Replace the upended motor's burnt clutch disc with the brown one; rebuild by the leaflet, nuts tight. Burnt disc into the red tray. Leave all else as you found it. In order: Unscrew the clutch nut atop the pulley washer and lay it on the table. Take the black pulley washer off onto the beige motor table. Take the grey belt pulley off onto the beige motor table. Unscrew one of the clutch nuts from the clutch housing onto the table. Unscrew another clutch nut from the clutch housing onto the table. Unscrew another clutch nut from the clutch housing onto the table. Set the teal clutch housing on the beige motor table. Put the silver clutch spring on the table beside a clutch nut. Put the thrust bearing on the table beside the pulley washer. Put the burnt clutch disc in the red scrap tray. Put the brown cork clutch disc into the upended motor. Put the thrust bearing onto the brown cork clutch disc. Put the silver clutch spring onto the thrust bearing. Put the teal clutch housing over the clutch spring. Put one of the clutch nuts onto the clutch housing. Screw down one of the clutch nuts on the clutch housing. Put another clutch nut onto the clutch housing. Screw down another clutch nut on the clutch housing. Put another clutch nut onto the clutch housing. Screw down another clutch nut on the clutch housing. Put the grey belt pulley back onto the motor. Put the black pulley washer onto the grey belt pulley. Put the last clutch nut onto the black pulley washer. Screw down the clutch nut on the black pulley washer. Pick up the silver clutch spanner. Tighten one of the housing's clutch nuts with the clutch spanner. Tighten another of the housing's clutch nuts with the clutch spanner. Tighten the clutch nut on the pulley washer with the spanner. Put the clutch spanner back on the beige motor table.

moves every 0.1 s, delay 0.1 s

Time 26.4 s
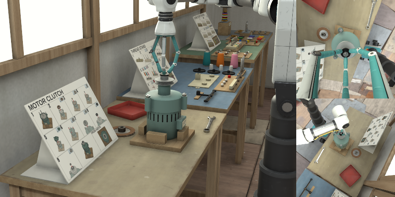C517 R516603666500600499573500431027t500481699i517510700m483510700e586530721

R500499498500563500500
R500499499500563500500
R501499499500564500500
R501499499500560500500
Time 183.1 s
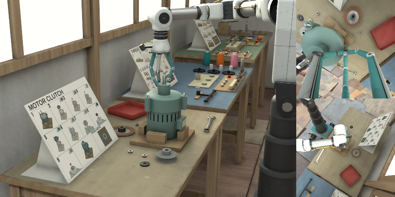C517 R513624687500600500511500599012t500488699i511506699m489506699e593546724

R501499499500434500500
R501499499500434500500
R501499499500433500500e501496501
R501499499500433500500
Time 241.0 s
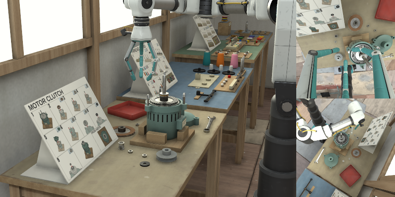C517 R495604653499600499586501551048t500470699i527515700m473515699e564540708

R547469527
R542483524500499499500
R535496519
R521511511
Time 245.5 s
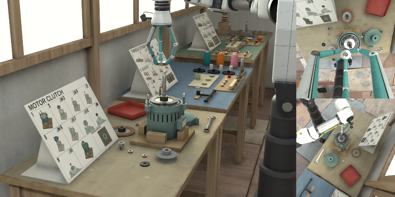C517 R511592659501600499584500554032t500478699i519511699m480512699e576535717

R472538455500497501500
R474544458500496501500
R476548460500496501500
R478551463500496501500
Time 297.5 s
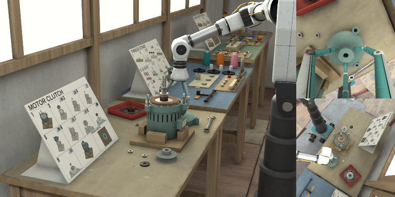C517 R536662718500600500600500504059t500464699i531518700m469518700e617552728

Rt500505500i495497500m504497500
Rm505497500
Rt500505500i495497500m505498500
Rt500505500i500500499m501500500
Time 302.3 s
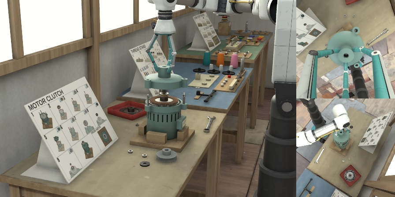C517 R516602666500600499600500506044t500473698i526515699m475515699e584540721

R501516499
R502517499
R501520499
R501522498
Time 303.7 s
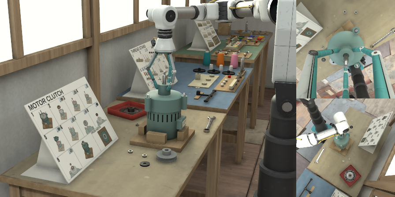C517 R516619665500600499600500506046t500472699i526515700m475515700e586547721

Rt500499500i501501499m499501499
Rt500498500i502501500m498501500
Rt500490501i507504500m493504500
Rt500488501i508505500m491505500
hold
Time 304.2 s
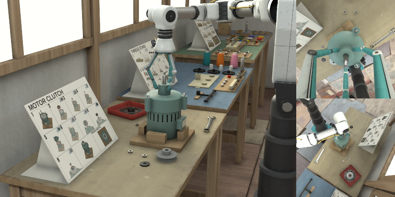C517 R516619666500600499600500506055t500467699i530518700m471517700e586547721

hold
Ri501500500
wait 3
R500490498t500506500i495497500m505497500e500493501
R500478498t500511500i490494500m510494500
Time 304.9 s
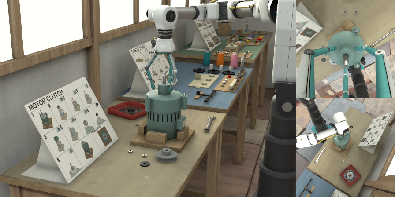C517 R516619666500600499600500506071t500458700i536521699m464521700e586547721

R500462498t500512500i490494500m510494500
R501451499t500512500i490494500m510494500
R501444499t500512500i489494500m511494500
R500443497500499500500t500504499i495497499m505497499
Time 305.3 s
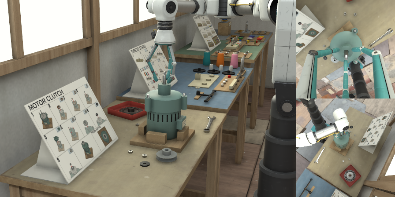C517 R516609665500600499600500506045t500472700i525515700m475515700e585542721

R494455491501498499500t500513496i484491495m516491495
R486471482501496499500t500503500i498499500m502498500
R475491470500493499500t500507499i492495498m509495498
R466506461500490500500t500496502i505503503m495503503
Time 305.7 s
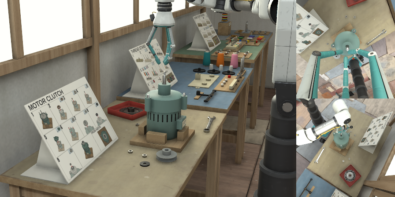C517 R514592663500600500600500508016t500485697i512507697m488507697e580536719

R462520457500489500500
R462530457500488500500
R464538459500488501500
R466543461500487501500e469516470
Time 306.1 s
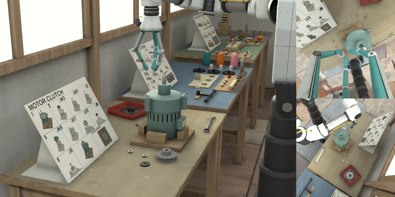C517 R501597650501600500598499521025t500481699i516509700m484510700e565538709

R469547463500488501500
R471549466500488501500
R476554472500488501500
R482559479500487502500
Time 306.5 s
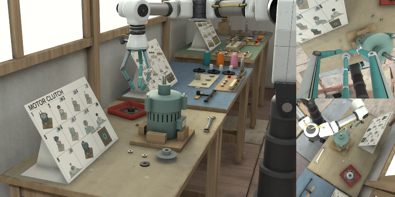C517 R489614637502600500594499535026t500481699i516510700m484510700e553544697

R489563486500487502500
R494565491500487502500
R497566494500487501500
R499565496500487501500
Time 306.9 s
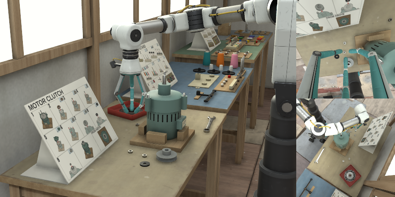C517 R483636631501600500587499550026t500481699i516510700m484510700e549554690

R500560498500490501500
R500552499500494501500
R501542499
R501533499
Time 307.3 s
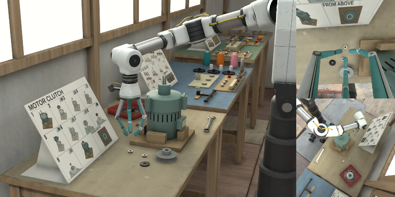C517 R483658630501600500580499560026t500481699i516510700m484510700e550565685

R501526499
R501522499
R501514499
R501507499
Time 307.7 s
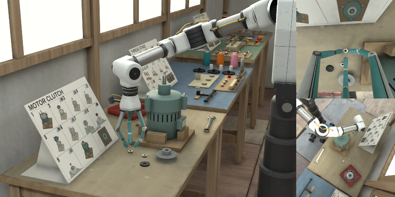C517 R483668630500600500579500561026t500481699i516510700m484510700e550570683

R500501499
hold
hold
R500503500500499500500
R499508500
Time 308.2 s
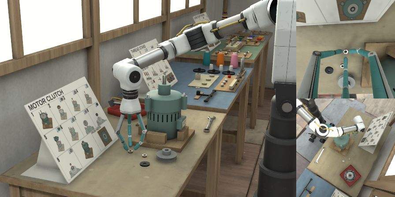C517 R483671630500600500579500561026t500481699i516510700m484510700e550571682

R499511500
R500511499
R500507499
R501504499
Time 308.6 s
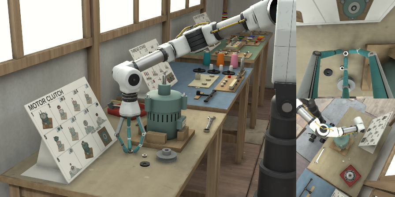C517 R482674631500600500579500562026t500481699i516510700m484510700e550572681

hold
hold
Rt500504500i496497500m504497500
hold
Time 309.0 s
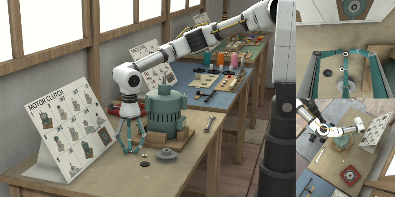C517 R482675631500600500579500562026t500481699i516510700m484510700e550573680

Rt500505500m505497500
Rt500504500i496497500m505497500
Rt500504500i496498500
Rt500501500i496498500m505497500
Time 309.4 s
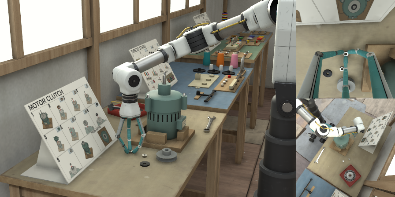C517 R482675631500600500579500562015t500487699i512507700m488507700e550573680

Rt500503499i496498498m505497498
Rt500507497i491495496m510494496
Rt500511496i486492494m514492494
hold
R500497499
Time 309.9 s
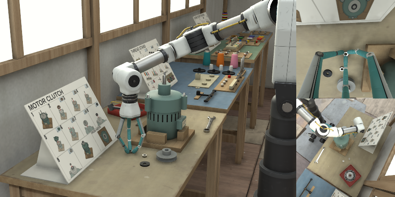C517 R482675631500600500579500562013t500488699i511506699m489507699e550573680

R500490499
R500480499
R501470499
R501459499
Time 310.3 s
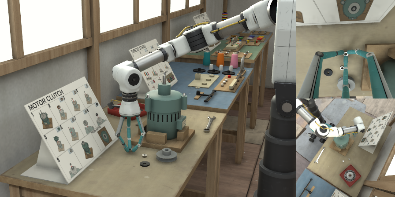C517 R482672630500600500579500562012t500488699i511506699m489507699e550572681

R501449499
R501447499500499500500
R501453499500496500500
R501463499500490499500
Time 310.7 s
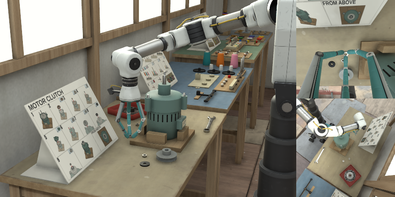C517 R482656631500600500579500562012t500488699i511506699m489507699e550564686

R501472499500485499500
R502478501500481499500
R502482501500478500500
R502484501500477500500
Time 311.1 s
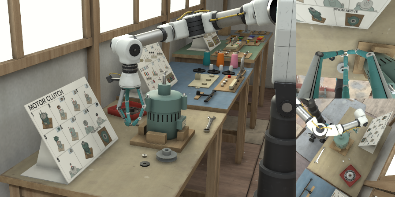C517 R482645631500600500568500573012t500488699i511506699m489507699e549558688

R502486500500477500500
R502486500500477500500
R502486500500477500500
R502486501501477500500
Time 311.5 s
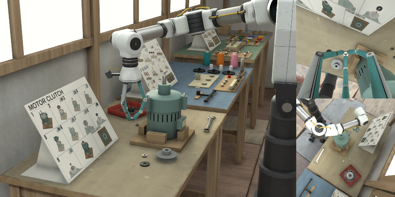C517 R483641631500600499548500588012t500488699i511506699m489507699e550555690

R502486501501478500500
R503486502500478500500
R503486502500478500500
R504486503500477500500
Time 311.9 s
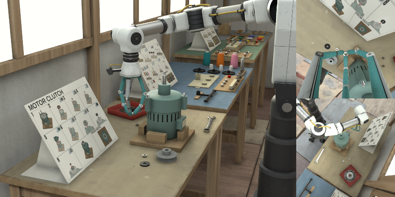C517 R483635632500600500518500598012t500488699i511506699m489507699e550552691

R504486503500477500500
R504486503500477499500
R504485503500477500500
R505485504500477500500
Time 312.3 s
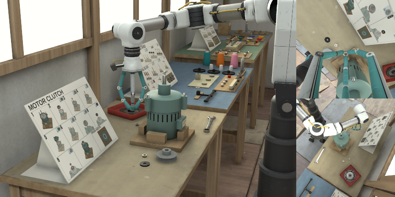C517 R485631634500600500490500599012t500488699i511506699m489507699e551549693

R505485505500477500500
R506485505500478500500
R505485505500478500500
R506486505500478500500
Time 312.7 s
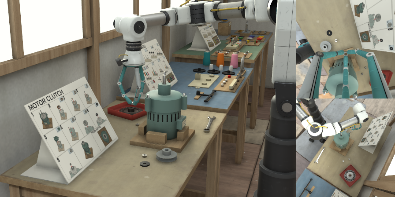C517 R486625636500600500462500593012t500488699i511506699m489507699e552547695

R505486505501477500500
R506486505501477500500
R506485505500477499500
R506486506500477499500
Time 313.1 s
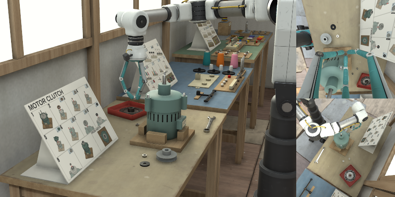C517 R488621638500600500441500580012t500488699i511506699m489507699e554544698

R506487506500477500500
R506488506500477500500
R507489507500478500500
R508490508500478500500
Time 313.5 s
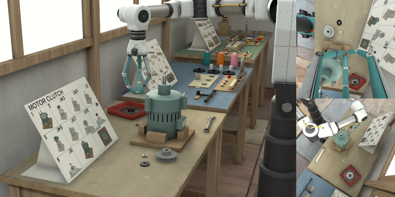C517 R490617640500600500420500560012t500488699i511506699m489507699e556541700

R509492509500477500500
R510493509500477500500m513491495
R510495511500477500500
R510495511500478500500
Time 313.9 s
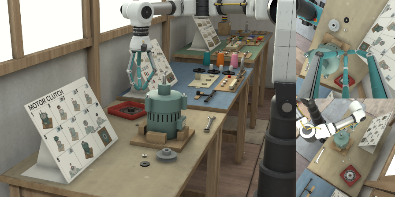C517 R493613644500600500405500532012t500488699i511506699m489507699e559540703

R510496511501478500500
R510497511501477499500
R511499511500477499500
R510503510500479500500
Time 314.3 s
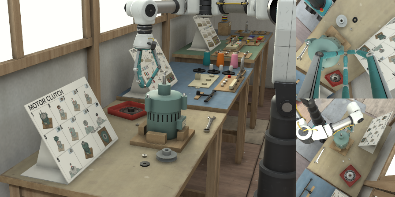C517 R496612648500600500400500505012t500488699i511506699m489506699e563539707

R508508508500483500500
R506513505500488500500
R504518503500493500500
R502516501
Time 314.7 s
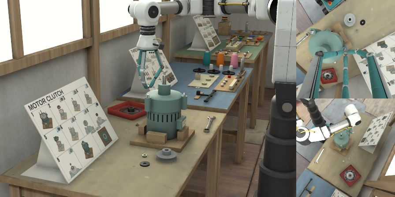C517 R499615652500600500402500483012t500488699i511506699m489506699e566540710

R501510499
hold
hold
hold
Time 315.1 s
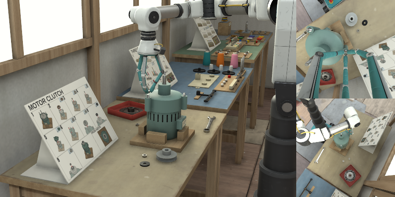C517 R499619652500600500402500480012t500488699i511506699m489506699e567542710

R501499499
hold
hold
R501499500
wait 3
R501501498500496500500i487492495m514492494e501497501
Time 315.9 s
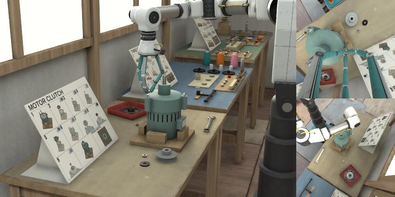C517 R499619652500600500402500480012t500488699i511506699m489506699e567542710

R501502498500492500500
R501503498500490500500
R501504498500490500500
R501506498500493500500
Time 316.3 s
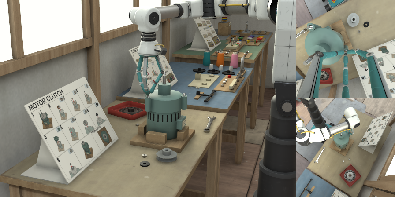C517 R500620652500600500404500472012t500488699i511506699m489506699e567541710

R501508498
R501506499
hold
hold
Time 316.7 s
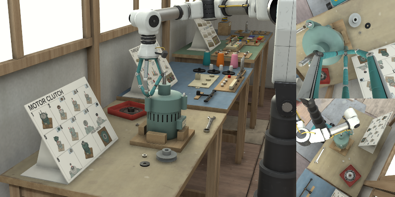C517 R500623652500600500406500467012t500488699i511506699m489506699e567543710

R501500498501505500500
R501500498501513500500
R501500498500531500500
R501500498500548500500
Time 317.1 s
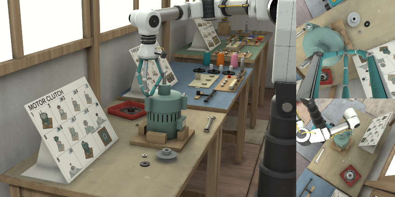C517 R500623652500600500403500476012t500488699i511506699m489507699e567543710

R501500499500559500500
R501500498500563500500
R501500498500563500500
R501500499500564500500m512490495
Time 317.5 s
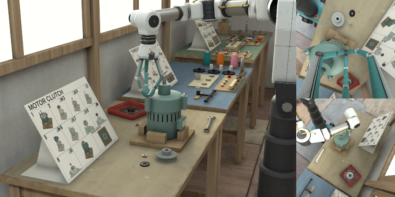C517 R500623652500600500411500545012t500488699i512506699m490507699e567544710

R501500499500563500500
R501499499500564500500
R501499499501564500500e501500501
R501500499501564500500
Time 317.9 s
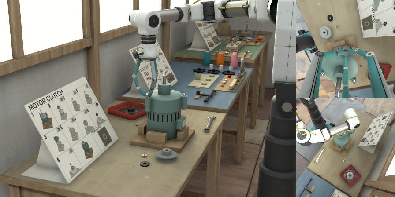C517 R500623652500600500468501595012t500488699i512506699m490507699e567546710

R501500498501563500500i485494495
R501499499500563500500
R501499499500563500500
R501499499500564500500
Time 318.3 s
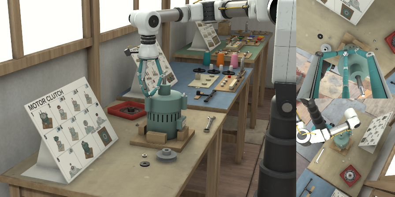C517 R500623652501600500544500590012t500488699i512506699m490506699e567546710

R501500499500564500500
R501500499500564500500
R501499499500564500500
R501499499501564500500
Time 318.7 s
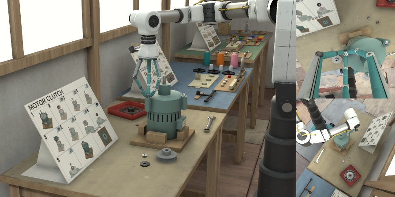C517 R500623652500600499595500533012t500488699i511506699m489506699e567548710

R501499499501563500500
R501499498500563500500e501502500
R501499498500563500500
R501499498500564500500
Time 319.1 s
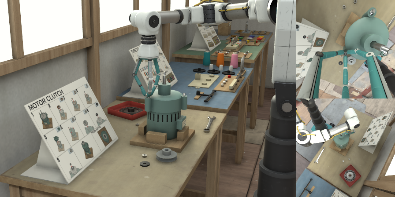C517 R500623652500600500590500457012t500488699i511506699m489506699e568549710

R501499498500564500500
R501499499500564500500
R501499499500563500500
R501499499500563500500
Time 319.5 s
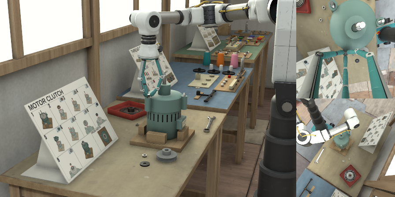C517 R500623652500600500533500406012t500488699i511506699m489506699e568551709

R501499498500564500500
R501499498500560500500e501503500
R501499498500542500500
R501499499500521500500
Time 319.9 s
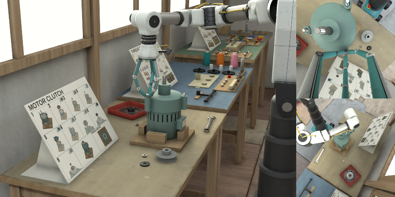C517 R500623652500600500467500406012t500488699i511506699m489506699e568553709

hold
hold
hold
R501499498500498500500t500507498i490495496m510494496
R501499498500494500500t500503499i497498499m503498499
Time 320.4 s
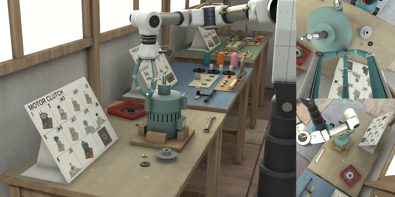C517 R500623652500600500450500413012t500488699i511506699m489506699e568552709

R501499499500485500500t500499500i501500500m499500500
R501499499501475500500t500499500i501501500m499501500
R501499499501460500500t500498500i502501500m499501500
R501499498500447500500t500498500i502501500m499501500
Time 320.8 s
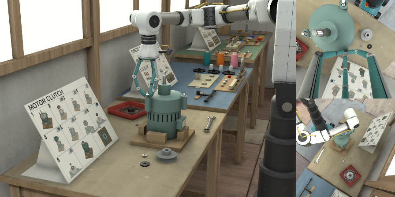C517 R500623652500600500465500406016t500486699i512507699m486506700e568552709

R500499498500440500500t500495500i505502500m496503500
R501500499500437500500t500495500m496503500
R501500499500437500500m498503500
R501500499500436500500t500499500m500501500
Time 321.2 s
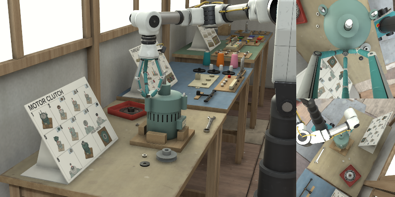C517 R500623652500600500532500405025t500481699i516509699m483509700e568551709

R500499499500437500500
R500499499500436500500e500492502
R501499499500436500500
R501499499500436501500
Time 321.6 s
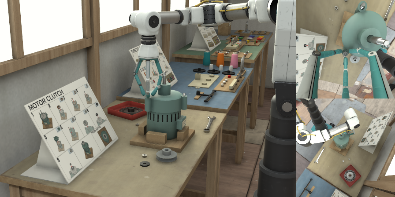C517 R500623652500600499589499455027t500480699i517510699m483510700e568549709

R501499499500437501500
R500499499500437501500
R500499499500437500500
R501500498500436500500
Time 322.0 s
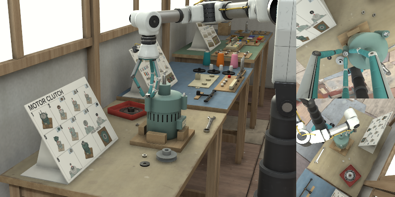C517 R500623652500600500595500531027t500480699i517510699m483510700e567547710

R501499498500436500500
R501499498500436500500
R501499499500437500500
R501500499500437500500
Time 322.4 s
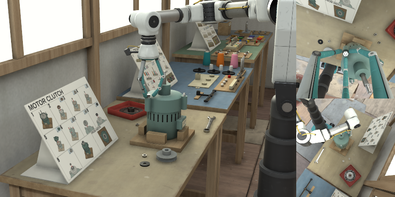C517 R500623652500600500545500589027t500480699i517510699m483510700e567547710

R501499499500437500500
R501499499500436500500e500493501
R500499498500436500500
R500499499500436500500
